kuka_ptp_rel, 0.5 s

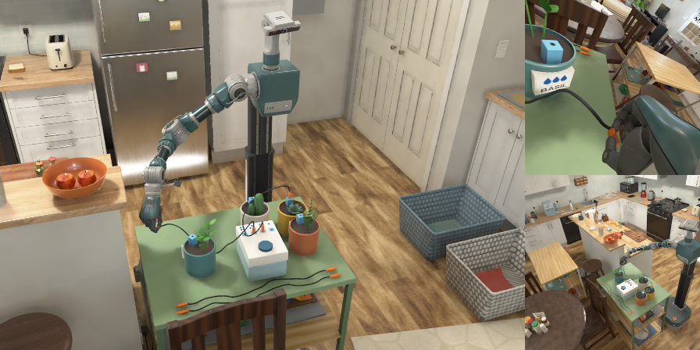R joints -6 57 16 73 58 -50 7, 457 -618 95, 6 9 -99, 88 -48 1, 2, tips 18 35 107, 18 58 108, 6 46 62, -10 43 56, -22 42 50. Torso joints 846. Base. Camera 2091 -750 1374, -80 28 -54, 32 95 2

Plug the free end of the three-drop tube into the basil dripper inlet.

PTP_REL {A1 2.05, A2 -3.13, A3 6.91, A4 0.72, A5 9.85, A6 -3.13, A7 6.16}
GRIP(0.0)
